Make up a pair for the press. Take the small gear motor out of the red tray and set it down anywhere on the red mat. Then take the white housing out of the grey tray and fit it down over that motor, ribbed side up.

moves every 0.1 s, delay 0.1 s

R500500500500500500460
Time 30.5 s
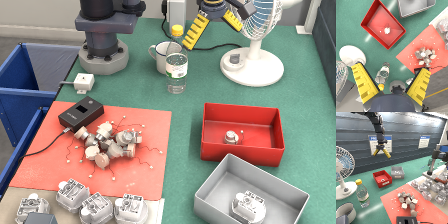C543 R524603421507600497415505448088e494542460

R501504500499500499460
R503510499498499498460
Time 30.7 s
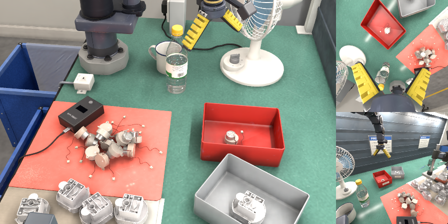C543 R524603421508600497415505448084e494542460

R507521499495498497472
R511533499492497495500
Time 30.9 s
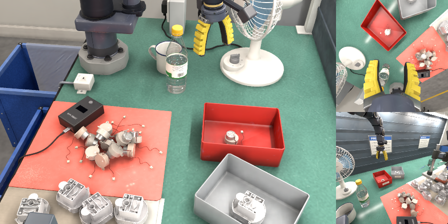C543 R526607420510599495415506447049e494543461

R513542498490497494500
R514547497489497493500e517524510
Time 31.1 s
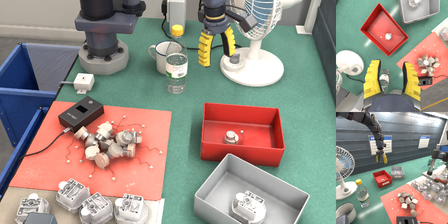C543 R528615420514598489417506445048e497547463

R515549497488496493500e517525507
R515550498487496493500
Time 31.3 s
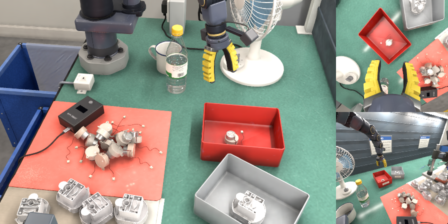C543 R531623419519597483418506443048e501552465

R514548498487496494500
R512545499488496494500
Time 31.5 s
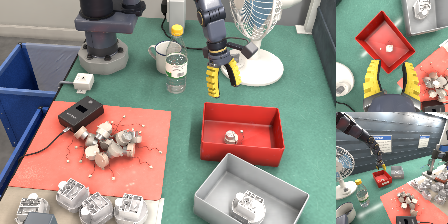C543 R535634419525594475420505440048e504559466

R512540499489497495500
R508536499491498497500
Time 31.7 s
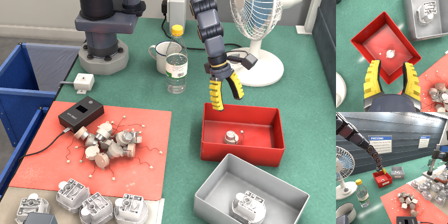C543 R538646418531589467423504437048e508565465

R506529498492499497500e506531506
R504521498494499497500e502527508
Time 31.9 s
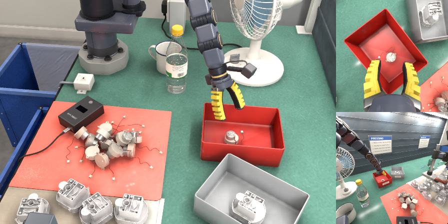C543 R540653418534586462424501435048e510571465

R504514500496499498500
R503507500
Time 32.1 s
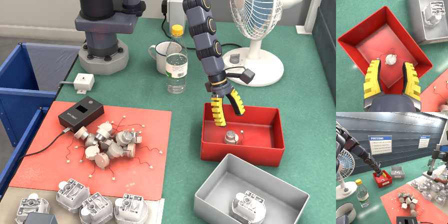C543 R540657417535584459424500435048e511578466

hold
hold
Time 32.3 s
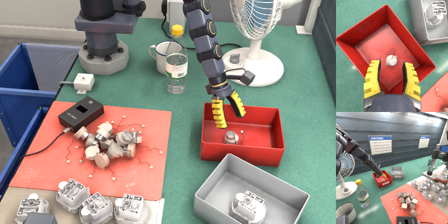C543 R541659418536583458424500435048e510580467

R500504498
R501509497500501499500
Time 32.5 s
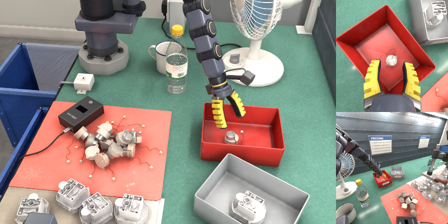C543 R541659417536583458424500435048e510580467

R502514496
R502518495500502500500
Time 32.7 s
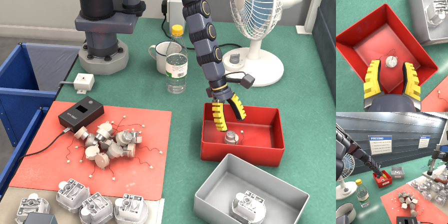C543 R542661417537583457424500435048e510582466

R502517496
R502514497
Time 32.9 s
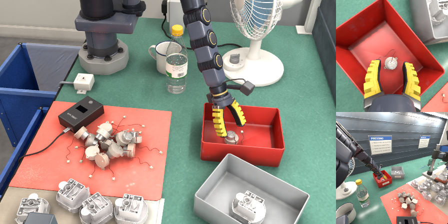C543 R542666415536583457423500437048e510585463

R501510498
R500506498
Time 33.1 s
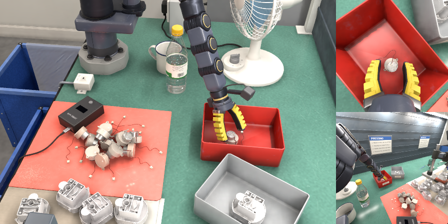C543 R542669415536583457423500437048e509588461

hold
hold
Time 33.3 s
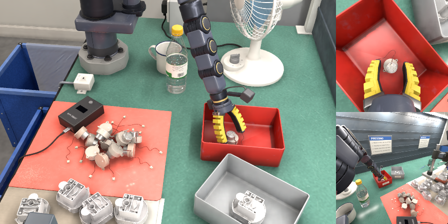C543 R542670414536583457423500437048e509589460

R500500501500500500464
hold
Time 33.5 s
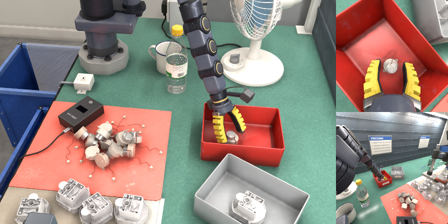C543 R542669414536583457423500437048e509589460

hold
hold
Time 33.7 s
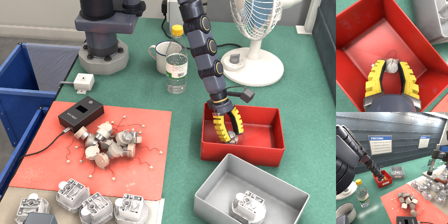C543 R542669414536583456423500437023e509589460

hold
hold
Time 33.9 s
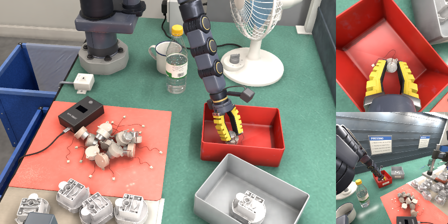C543 R542669414536583456423500437022e509589460

R499493500500499500493
R498483500500498500504
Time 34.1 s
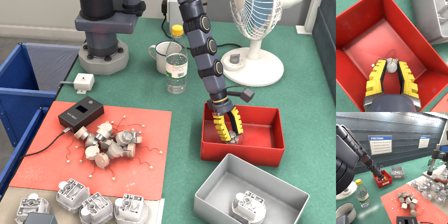C543 R542669415536583457423500436022e509589460

R496467500500496500500e504470508
R494454502500494500504
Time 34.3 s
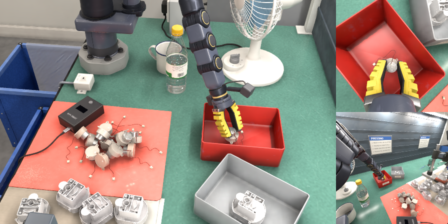C543 R541664414537583457424500435021e509586462

R494444503500494500500
R493441504501493501500
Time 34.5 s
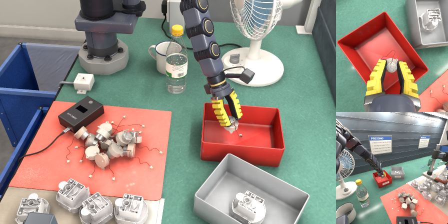C543 R540652415539582459427500431021e509577464

R486444507501491501500
R478448510501490500500
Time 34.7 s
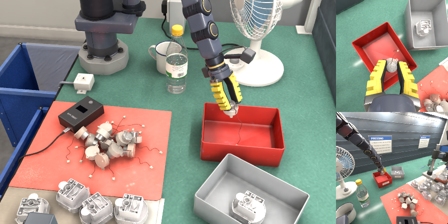C543 R538639416541582461431500427021e507565465

R463464514501488500500e474469515
R452484518501487500500e474482510
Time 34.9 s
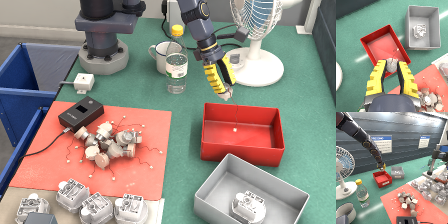C543 R532628419544583465437500422021e502556469

R451510519501486500500
R457532517501486501500
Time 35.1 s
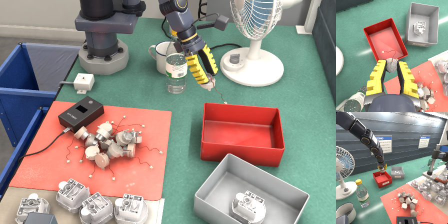C543 R521627423548582469445500416021e496551472

R467546512500488501500
R476554508500489500500e502547479
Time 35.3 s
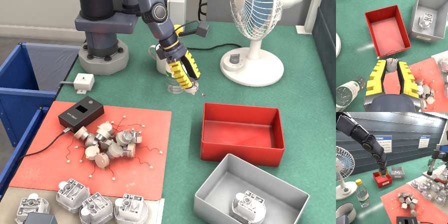C543 R512636426550583474454500411021e495556471

R477556508500490500500e497545471
R475553510501491500500e493544473
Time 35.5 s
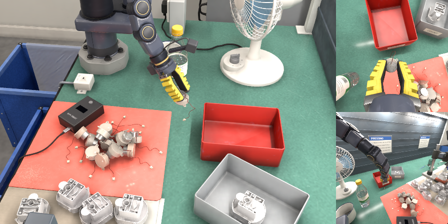C543 R508648428552583479462500408021e495567467

R473544511501493500500e489538476
R475533510500494500500e488530481
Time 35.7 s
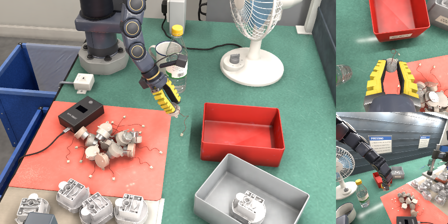C543 R502660430553583482467501405021e494577461

R481522508500496500500e491521489
R487513506500498500500e492511491
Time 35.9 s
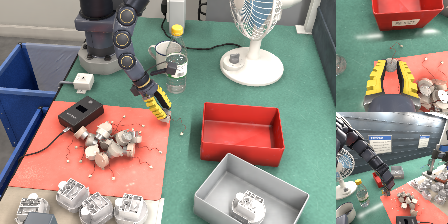C543 R497666432554583484471500404021e491583456

R493505502
hold
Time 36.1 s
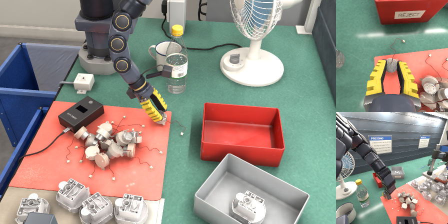C543 R494668433554582484472500404021e490586454

hold
hold
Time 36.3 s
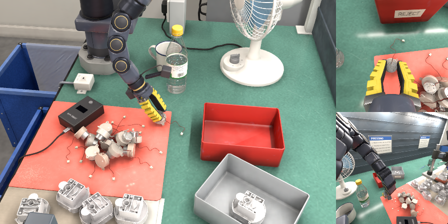C543 R494668432554583484472500404021e489587454

hold
hold
